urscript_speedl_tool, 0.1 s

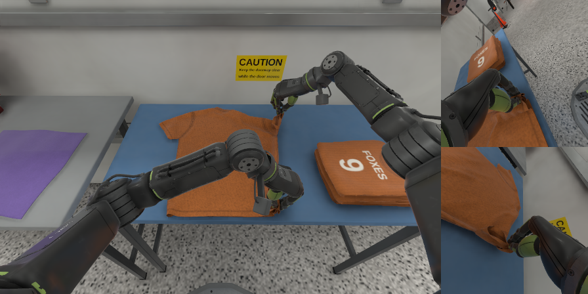R 213 430 581, 3 97 24, -95 -5 32, 0, tips 15 42 124, 22 49 125, 5 51 126, -13 47 122, -28 49 109. L 151 475 239, 0 100 0, -100 0 -4, 0, tips 14 -37 124, 21 -52 126, 6 -52 126, -13 -47 122, -28 -49 109. Base. Head 0 47. Camera 1270, 0 73 68, 100 0 0

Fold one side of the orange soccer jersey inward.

speedl(in_tool([-0.006, 0.095, -0.088, 0.02, -0.14, -0.13]), a=5) # right
rq_move(255) # right
set_thumb([0.000, 0.000, 0.000]) # right
set_index([0.000, 0.000, 0.000]) # right
set_middle([0.000, 0.000, 0.000]) # right
set_ring([0.000, 0.000, 0.000]) # right
set_little([0.000, 0.000, 0.000]) # right
speedl(in_tool([-0.006, 0.042, -0.038, 0.00, 0.00, 0.00]), a=5) # left
rq_move(255) # left
set_thumb([0.000, 0.000, 0.000]) # left
set_index([0.000, 0.000, 0.000]) # left
set_middle([0.000, 0.000, 0.000]) # left
set_ring([0.000, 0.000, 0.000]) # left
set_little([0.000, 0.000, 0.000]) # left
set_base([0.000, 0.000, 0.00])
set_head([0.00, 0.00])
